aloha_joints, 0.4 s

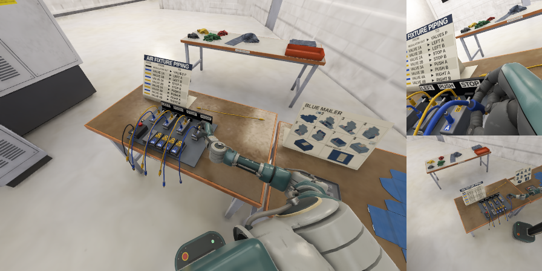R joints 11 45 -38 107 -31 -42 142, 598 -184 1018, 74 50 -45, 63 -75 20, 0, tips 14 37 104, 19 58 108, 6 44 67, -10 40 61, -20 37 57. Torso joints 846. Base. Head -23 50. Camera 123 -34 1562, 59 -24 -77, -39 -92 0
[0.198, 0.778, -0.655, 1.865, -0.537, -0.733, 2.479, 0.00, 0.014, 0.037, 0.104, 0.019, 0.058, 0.108, 0.006, 0.044, 0.067, -0.010, 0.040, 0.061, -0.020, 0.037, 0.057, 0.846, 0.000, 0.000, 0.000, -0.398, 0.880]

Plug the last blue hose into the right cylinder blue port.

[0.208, 0.824, -0.641, 1.707, -0.376, -0.544, 2.525, 0.00, 0.021, 0.057, 0.091, 0.023, 0.036, 0.091, 0.006, 0.044, 0.067, -0.010, 0.041, 0.060, -0.019, 0.037, 0.057, 0.846, 0.000, 0.000, 0.000, -0.397, 0.878]
